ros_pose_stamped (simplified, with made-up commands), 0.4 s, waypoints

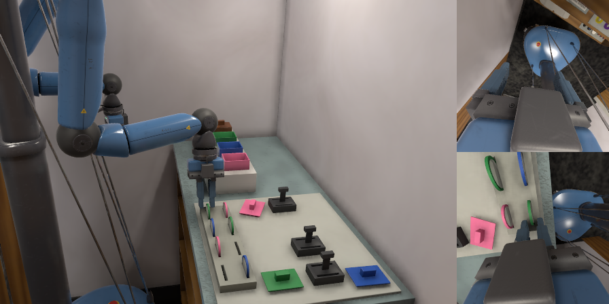R 314 -261 51, -7 -26 -96, -97 24 1, 20. L 165 210 64, 0 0 -100, 0 -100 0, 94. Base. Camera -62 -1143 617, 41 82 -40, 90 -44 2
right_pose: {position: {x: 0.3141, y: -0.2614, z: 0.0510}, orientation: {x: 0.610, y: -0.781, z: 0.079, w: 0.108}}
right_gripper: {position: 0.0198}
left_pose: {position: {x: 0.1651, y: 0.2095, z: 0.0643}, orientation: {x: 1.000, y: 0.001, z: 0.001, w: 0.000}}
left_gripper: {position: 0.0940}
base: {forward: 0.0000, left: 0.0000, turn_left: 0.000}

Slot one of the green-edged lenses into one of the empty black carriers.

right_pose: {position: {x: 0.3143, y: -0.2614, z: 0.0447}, orientation: {x: 0.610, y: -0.781, z: 0.082, w: 0.105}}
right_gripper: {position: 0.0000}
left_pose: {position: {x: 0.1651, y: 0.2094, z: 0.0643}, orientation: {x: 1.000, y: 0.001, z: 0.001, w: 0.000}}
